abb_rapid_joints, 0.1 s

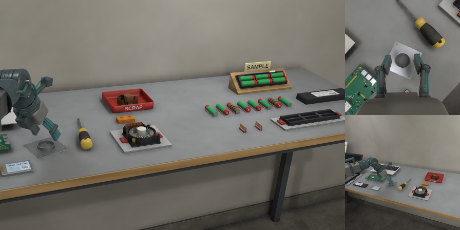R joints -60 92 38 38 -9 -60 -163, 410 550 846, 39 39 -83, 71 -71 0, 56. Torso joints 527. Camera 193 -714 1501, 39 82 -42, 91 -40 7
MoveAbsJ [-59.6,92.1,37.7,37.7,-9.4,-59.9,-163.0], vmax, fine, tool0;
g_MoveTo 56.2;
Set_torso [527.2];

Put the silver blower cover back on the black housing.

MoveAbsJ [-59.5,91.6,37.5,37.5,-9.1,-59.4,-163.6], vmax, fine, tool0;
g_MoveTo 62.2;
